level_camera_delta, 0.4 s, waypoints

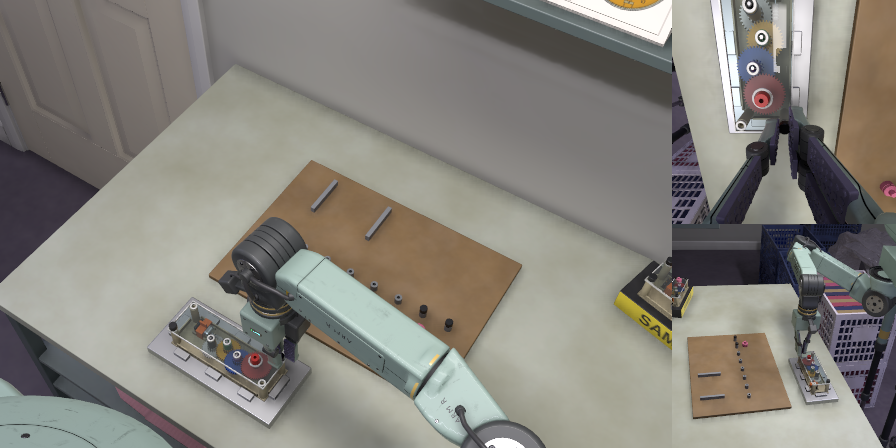R -75 1069 582, 0 100 1, 55 0 84, 9. Base. Camera 1148, 0 80 61, 100 -1 0

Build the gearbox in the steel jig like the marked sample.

R501497500499500500491 B500500500
